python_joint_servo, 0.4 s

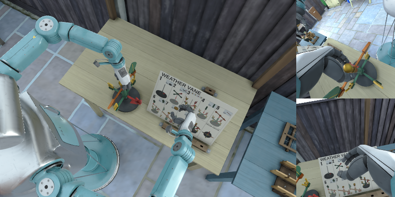R joints 106 65 -112 89 132 -26 21, 572 -273 332, 7 76 -64, 100 -8 0, 30, tips 15 24 124, 24 69 125, 7 69 125. L joints 98 19 -99 80 110 -64 -32, 473 33 242, -5 24 -97, -2 97 24, 36, tips 16 -21 125, 24 -72 126, 7 -72 125. Torso joints 418. Base. Camera 300 -429 1266, 21 28 -94, 79 -61 -1
right.servo_j([1.857, 1.134, -1.959, 1.561, 2.302, -0.462, 0.361])
right.gripper.move(0.030)
right.move_thumb(0.015, 0.024, 0.124)
right.move_index(0.024, 0.069, 0.125)
right.move_middle(0.007, 0.069, 0.125)
left.servo_j([1.703, 0.338, -1.729, 1.397, 1.914, -1.124, -0.555])
left.gripper.move(0.036)
left.move_thumb(0.016, -0.021, 0.125)
left.move_index(0.024, -0.072, 0.126)
left.move_middle(0.007, -0.072, 0.125)
torso.move(0.418)
base.move(0.000, 0.000, 0.000)

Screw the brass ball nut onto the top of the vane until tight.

right.servo_j([1.856, 1.134, -1.959, 1.559, 2.303, -0.462, 0.360])
right.move_index(0.024, 0.070, 0.125)
left.servo_j([1.861, 0.390, -1.923, 1.662, 1.568, -0.923, 0.627])
left.move_thumb(0.016, -0.020, 0.125)
